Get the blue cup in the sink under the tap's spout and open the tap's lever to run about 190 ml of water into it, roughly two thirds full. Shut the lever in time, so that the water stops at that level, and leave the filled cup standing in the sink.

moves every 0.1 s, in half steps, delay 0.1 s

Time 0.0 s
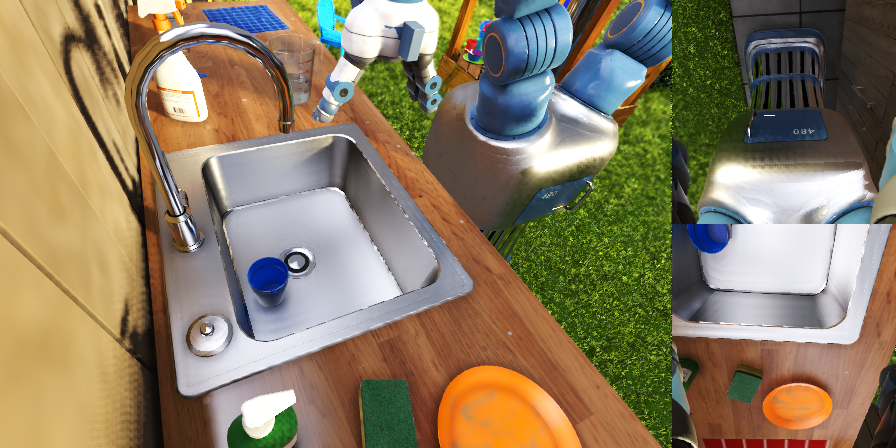C549 R515557350500600500592500539114t500428616i515570617m485570617e553484415 L660564351500600500408500461114t500572616i515429617m485429617e683483420

hold
R503500502500508500500t500505500i500494500m500494500
R510502507498522499500t500511500i500489500m500489500
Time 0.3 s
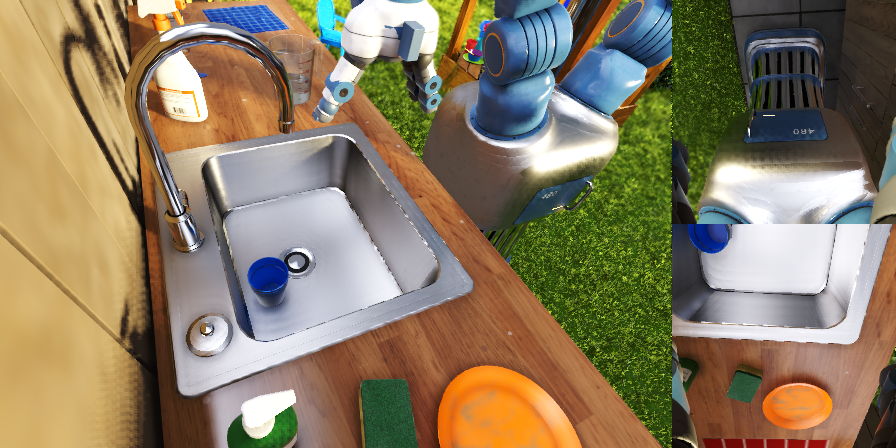C549 R515557350500600500592500538114t500428616i515570617m485570617e553484415 L660564351500600500408500461114t500572616i515429617m485429617e683483420

R515504513497540498500t500508502i500497501m500497501
R522504518494554498500t500500499i500500499m500500499
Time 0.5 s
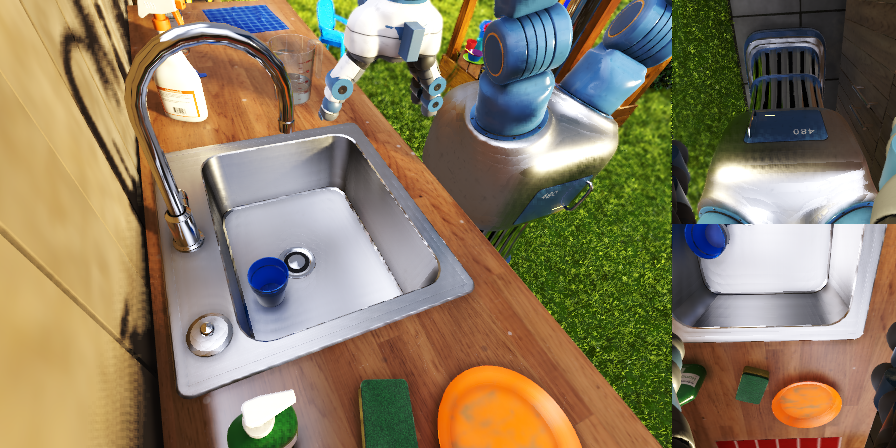C549 R517558351501600499596500528106t500435617i515563618m485563618e553484416 L660564351500600500408500461114t500572616i515429617m485429617e683483420

R526506518492562497500t500502499i500498499m500498499
R528506519493566495500i500497499m500497499
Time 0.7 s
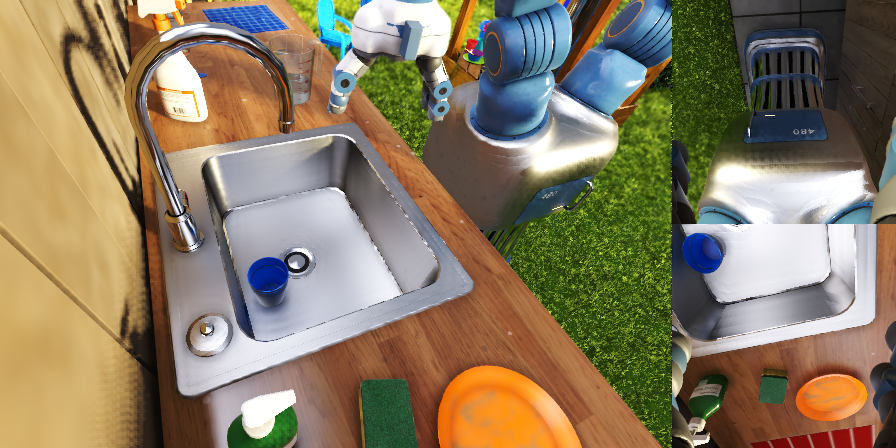C549 R519558353501600496600500506107t500435617i515565618m485565618e554484420 L660564351500600500408500461114t500572616i515429617m485429617e683483420

R528506519495566497500i500496499m500496499
R528506519495564497500t500503501i500497501m500497501
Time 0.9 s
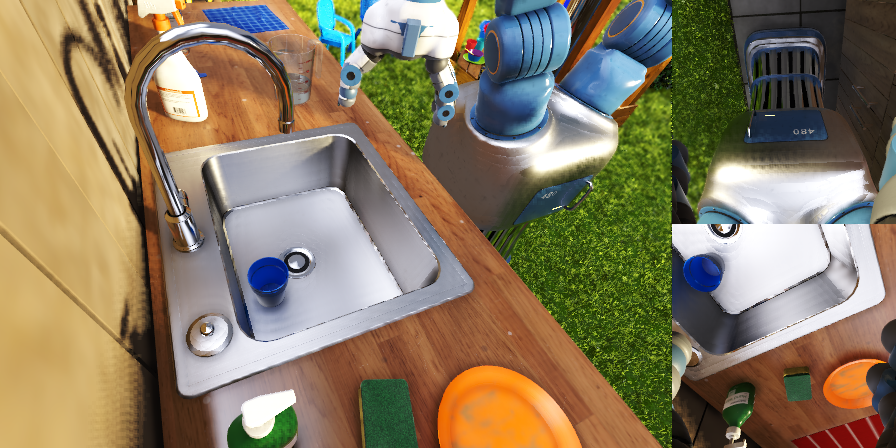C549 R522559355501600494598498481101t500437616i515562618m485562618e555484424 L660564351500600500408500461114t500572616i515429617m485429617e683483420

R527506521493564495500t500510502i500491502m500491502
R525504520493566495500t500503501i500498501m500498501
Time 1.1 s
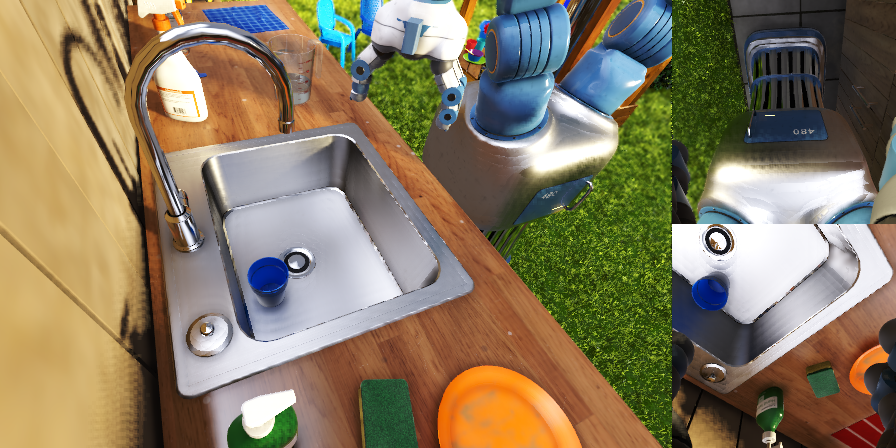C549 R525560358500600491590496457099t500439616i515560618m485560618e558484428 L660564351500600500408500461114t500572616i515429617m485429617e683483420

R526504518495566497500t500506501i500495501m500495501
R526506518495564497500t500506500i500495500m500495500
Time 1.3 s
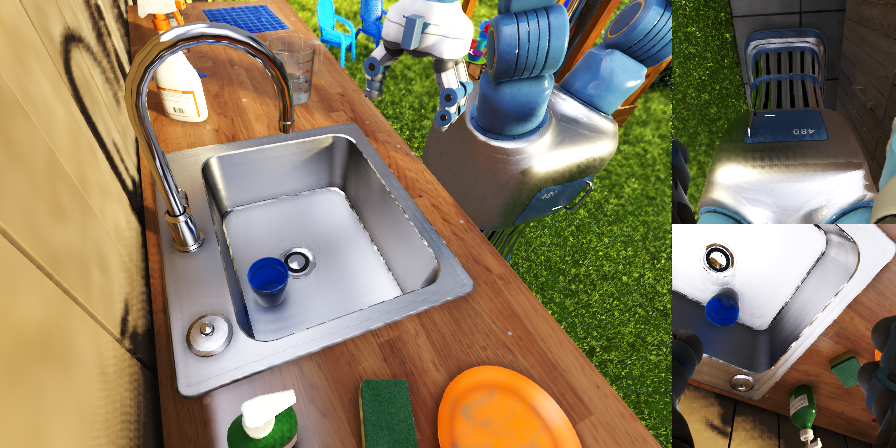C549 R528560360499599489577494436091t500443617i515557619m485557619e560483431 L660564351500600500408500461114t500572616i515429617m485429617e683483420

R526506518495564497500t500496499i500503499m500503499
R528506519493566495500
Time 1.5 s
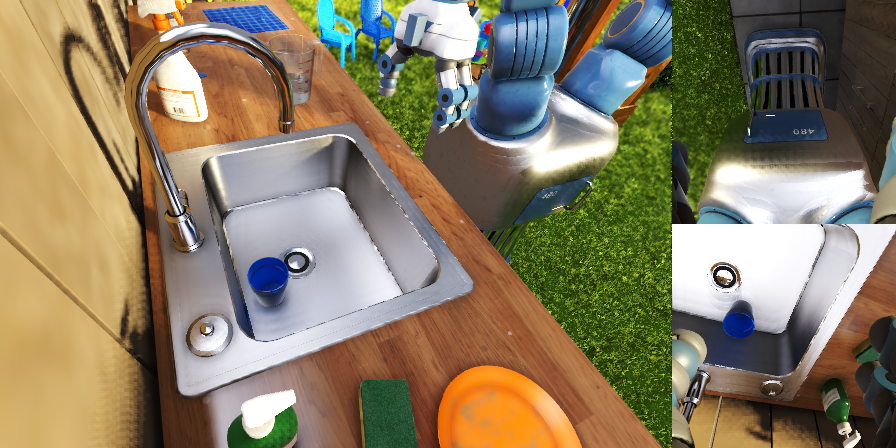C549 R531561362497599488559491420086t500446618i515555619m485555619e564483434 L660564351500600500408500461114t500572616i515429617m485429617e683483420

R528506519492566497500
R528506519495564497500t500496499i500503499m500503499
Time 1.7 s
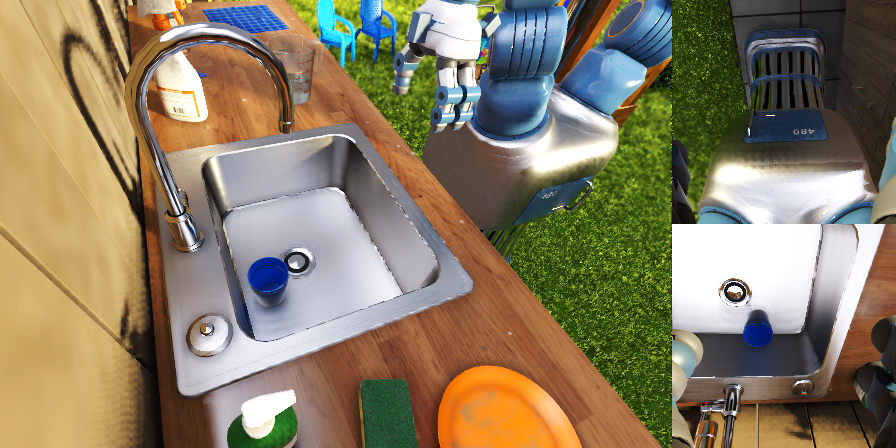C549 R534562364495599486536488408093t500441617i515558618m485558618e568482436 L660564351500600500408500461114t500572616i515429617m485429617e683483420

R523506516495556497500
R516504511497544498500
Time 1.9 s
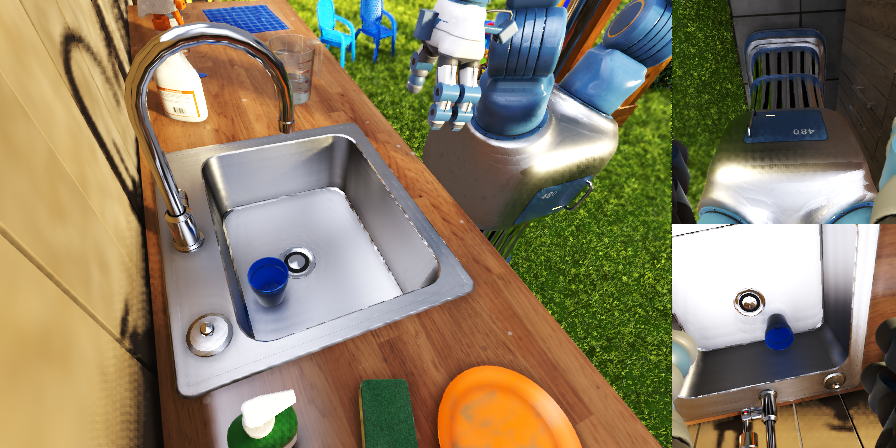C549 R537563366493599485513486402097t500439617i515559618m485559618e572482438 L660564351500600500408500461114t500572616i515429617m485429617e683483420

R510502507498526499500
R505500503498510499500
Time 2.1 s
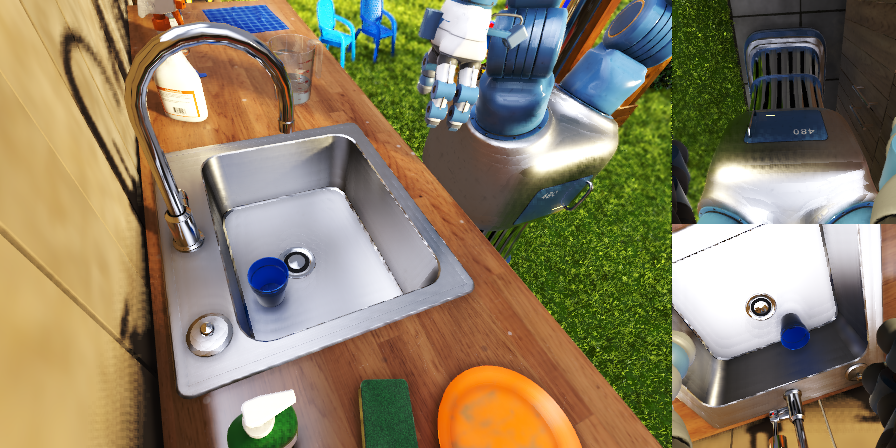C549 R539563367491599485499485401098t500439616i515559618m485559618e576481439 L660564351500600500408500461114t500572616i515429617m485429617e683483420

hold
R499500502
